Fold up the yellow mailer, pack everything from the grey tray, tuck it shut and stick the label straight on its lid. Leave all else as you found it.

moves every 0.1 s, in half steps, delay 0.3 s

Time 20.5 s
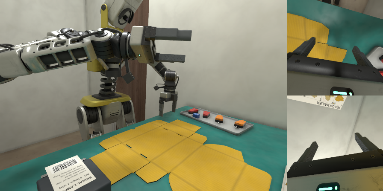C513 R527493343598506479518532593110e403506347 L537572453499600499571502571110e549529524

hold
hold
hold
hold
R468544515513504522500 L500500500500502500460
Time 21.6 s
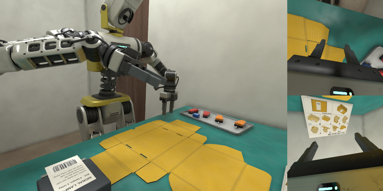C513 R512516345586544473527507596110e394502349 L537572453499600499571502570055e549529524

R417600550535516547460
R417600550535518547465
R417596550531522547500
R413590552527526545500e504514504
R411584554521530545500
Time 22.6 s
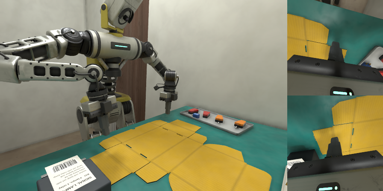C513 R467567372513599499564492576000e390506352 L537572454499600499571502570000e549528525

hold
hold
R496532500 L492532496
R492560500 L484560494
R492556502 L486554496
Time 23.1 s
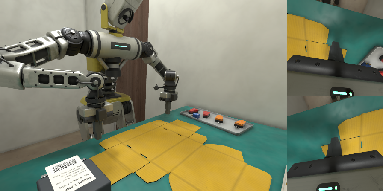C513 R460572377501600501571498570000e391509353 L537572454499600499571502570000e549528525

R500532502 L492532496
R510512510 L490514490
R516502516 L486502484
R512494512 L488494486
R506486504 L496488494
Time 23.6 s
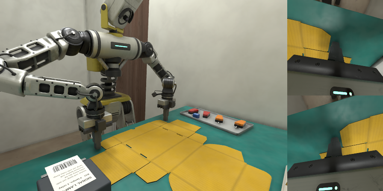C513 R459583377501600501571499570000e391512354 L534583452499600499571501570000e546532524

R506478506 L494480494
R508472508 L492472492
R510466512 L488464488
R514458516 L484458484
R523456521 L477456479e515502468
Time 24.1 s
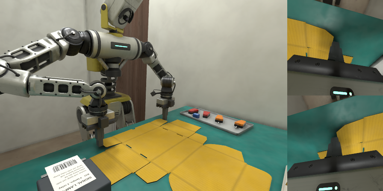C513 R460580379500600500571500570000e393514354 L533580451500600500571500570000e545534522

R529456529 L471456471496500502500e523498457
R537462537504498496500 L463462463494500506500e527498449
R541470543508498494500e546516493 L459470457492500508500e525496447
R547484547510500490500 L453484451490500510500e523496449
R549496549512500490500 L453494449488500510500e519494451
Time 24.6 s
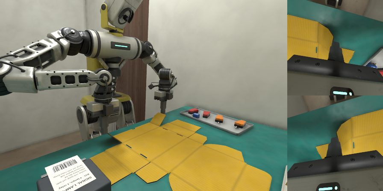C513 R465568383501600500571499570000e398514352 L528568446499600499571501571000e549534514

R549510549512500490500 L453506451488500510500e515494458
R547526547510500490500 L455516453488500510500e503502466
R541538541510500490500 L459530459490500510500e489514480
R533546533510500490500 L465540465490500510500
R523552523510500492500 L473544473490502510500
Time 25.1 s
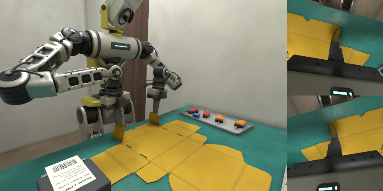C513 R477565396509599509570487570000e411520352 L516567434491599491570513570000e554533501

R518550518510500492500 L481544480490502510500
R512540512506500494500 L490538490492500506500
R506528506 L496530496
R502516502 L498516498
R502502496 L504500498
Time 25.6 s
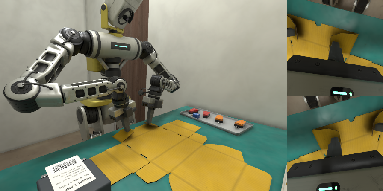C513 R485577403517597518569475568000e413527357 L509577426482597482569525568000e550537499

R511472468 L532472489
R520446435 L563448478
R526450411498500502500 L589450476502500498500
R523468401496500504500 L601470479506500496500
R521488393492500508500 L608488481508500494500
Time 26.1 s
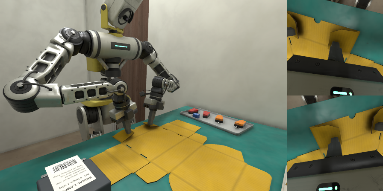C513 R487576399518597518568475568000e413527357 L513576425482597481569526568000e550537500

R519500391490500508500 L610500483510500492500
R519506391488500510500 L610506483510500490500
R517508392488500510500 L608508483510500488500
R517510392488500510500e528478487 L610510485510500488500
R515510390488500510500 L610510485512500490500
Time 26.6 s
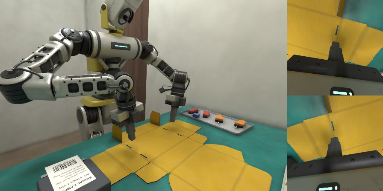C513 R492571371512598513570482570000e414519351 L540571419487598488570518569000e559528497

R517510390488500510500 L610510485512500490500
R515510400490500508500 L602510487510500490500
R508506438494500504500 L562508492506500492500
R503502478 L522502497
hold
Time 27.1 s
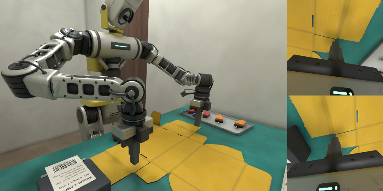C513 R497573342502600503571496571000e423514348 L569573415496600497571505570000e563522489

hold
hold
hold
R500528500 L498528498
R502550502 L496550496
R502548504 L496548496
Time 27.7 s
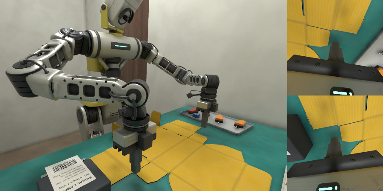C513 R497574337501600501571498571000e426513348 L575574414499600499571502570000e564521486

R504528504 L496528496
R510514510 L490514490
R516502516 L484502484
R512494512 L488496486
R504486504 L494488494
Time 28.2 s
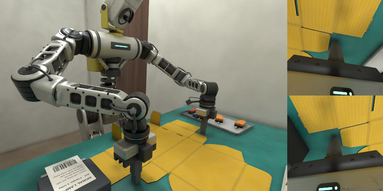C513 R498582337501600501571498571000e427517350 L574582413499600499571502570000e561524485

R506478506500500500500 L494478494
R506472508 L492470492
R510466512 L490464488
R516458516 L486460484
R523454523 L479456477e508484484
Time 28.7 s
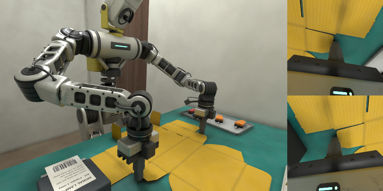C513 R500580339500600500571500571000e429516350 L572581412499600500571501571000e561524483

R529456529 L471456471496500502500
R537462537504500494500 L463460461494500504500
R543470543508500492500 L457470455492502506500
R547484547510498492500e528498505 L453484451490502510500
R549496549512498490500 L451498449490500510500
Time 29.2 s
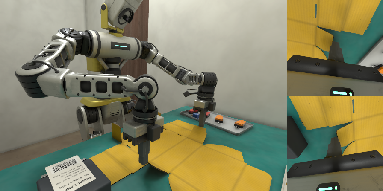C513 R503569343500600500571500570000e431513349 L569570408499600499571501571000e563520480

R549512549512500490500 L453514449490500510500
R547526547512500490500 L455528451490500510500
R541538541510500490500 L459536457488500510500
R533548533510502490500 L463540463488500510500
R525554523510502492500 L473546473490500510500
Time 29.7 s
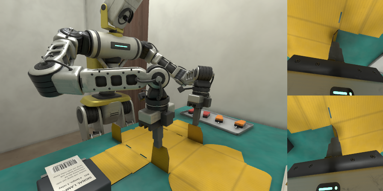C513 R515565355508599508570488570000e439514351 L556565396492599492570512570000e560522472

R518550518508500492500 L481544480490500510500
R510538512504500494500 L490538490
R504530506502500498500 L494528496
L498516498
R498502500 L498502502
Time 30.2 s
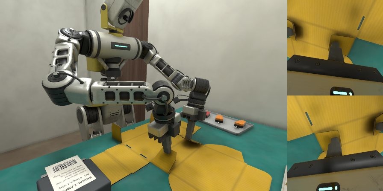C513 R524576363517597517569476568000e442521356 L548576387482597483569525568000e554528469

R480478507 L493480520
R460456515 L485456538
R450444519 L481444549
R446448517500500500528 L481448553500500500528
R428464514494500500500e435484478 L484464570502500494500
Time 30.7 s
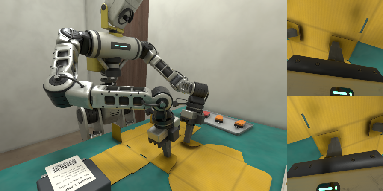C513 R523578364518597518569475568000e441522356 L547578388482597482568526568000e554529470

R408484510486500502540e419484480 L488482592502500486539e518492580
R398496501482500502527 L499496602502500482500
R400502485482502502539 L515504602504498482528
R407514460482502502500 L538514593504498482500
R418522438482502504528 L560520584504500482528
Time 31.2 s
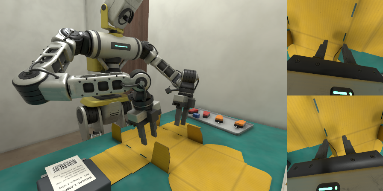C513 R505567368518598512569479569044e424519351 L543567406487597482570522568055e559528486

R426524426482500504500 L572524576504500482500
R434524428482500502500 L572524566504498484500
R459516453 L545516541502498490500
L516506516
hold
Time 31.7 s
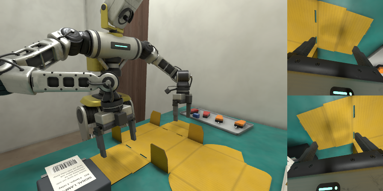C513 R481571357516599495570492571110e401512350 L554571430504599484572508569110e561521510

hold
R500500500
hold
R498514502 L498514500
R496538506 L494540500
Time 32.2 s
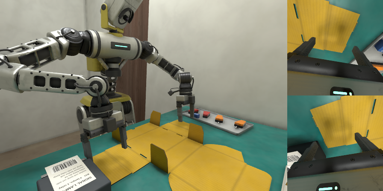C513 R476573351515598491570496571110e396510351 L560573435509598484571505570110e561519516

R496550508 L490548500
R500538506 L492538500
R508520508 L492520494
R514506514 L486508486
R514498514 L488498484
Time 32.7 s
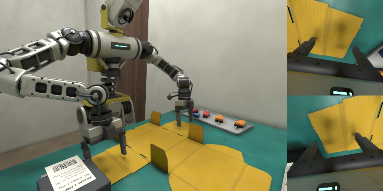C513 R475580352515598491570496571110e396512352 L559580435509598485571505570110e560521516

R510492510 L490494488
R508484510 L492484492
R510472512e504488492 L488472490
R514458518504498494500 L484458484494502504500
R521448523508498492500 L477448479492504508500
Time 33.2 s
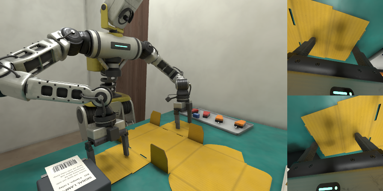C513 R477581354514598490570497571110e399515352 L557581433510598486571503570110e559523513

R529446531510498490500 L469446469490504510500
R539454541512498490500 L459452459488502510500
R545466547512496490500 L453464453486504512500
R547482551514496488500 L451482451486504514500e499512472
R543500545514496488500 L455500455486504514500
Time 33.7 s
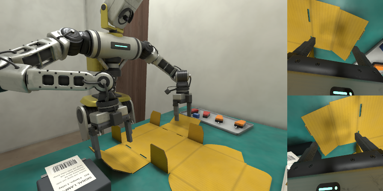C513 R481569357517598492570494571110e400511350 L553569430508598483571506570110e561522511

R535514537514496488500 L463514463488504512500
R525522527 L473524473
L486528484494502510500
R498528498508500498500 L504530504496500508500
R477528475504500502500 L527530525500500504500
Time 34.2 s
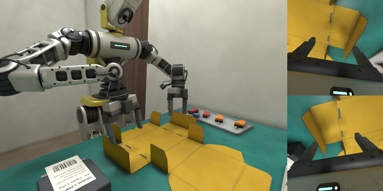C513 R489562367523597497568486572110e407514350 L544562421503597477573514567110e561524502

R461530459500502504500 L541532539504498502500
R457526455500502504500 L543528541504498500500
R469504467500500502500 L533506531502500500500
R486468482498500500500 L516470516500500498500
R506446508498502500500 L492446492
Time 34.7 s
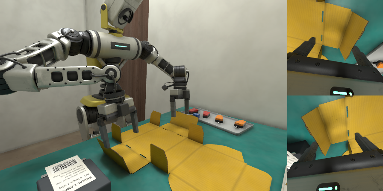C513 R484565361518598493569492572110e405513350 L550565427506598482572508569110e561523505

R531444531 L469444469500498500500
R531458543500486502500 L449458459502512502500
R507478546498464506500 L431480468506538502500
R487492544498448508500e506490494 L421494478508556504500
R481496543498442506500e500488494 L417498480506560504500e505496446
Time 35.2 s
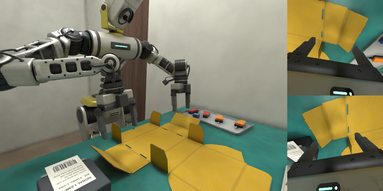C513 R485555362517598492569494572110e405510348 L548556426507598482572507569110e563520504

R481498541498442506492 L419500480506560504500e508486442
R481498541498442508500 L419502480508560504500e506482436
R481498543498442508500 L419504482508560506500e500482432
R481498543496442508500 L420506484508560506500e490494432
R481498541496442506500 L422514486508560506486e480506435
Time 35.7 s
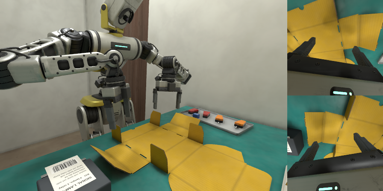C513 R482553374514599497528499596102e408508347 L527554420497599488597506525110e564521488

R481500541498442506500 L426522488506560504500
R481502541498442508488 L436538494506560504500
R481504541498442508500 L452556501508558504500
R483512538496444508500 L468570509508558504500
R485520534496444508500 L478576515506560506500
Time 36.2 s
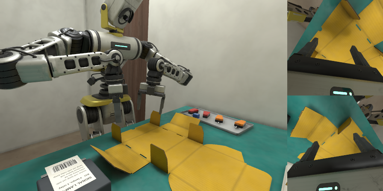C513 R477553385507600500474501596099e412508346 L507558416490599499595510470096e560520470

R489530524498452506500 L488562512504548504500
R494538512500470504500 L496530506
R498544504500488502500 L500506500500506500500
R500544502
R502534500
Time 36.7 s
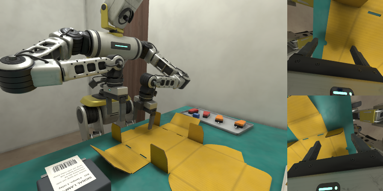C513 R473558393501600500431501573090e418511347 L500575418489599511570515430096e555524465

R500516500
R500504498
hold
hold
R504514498 L500516500
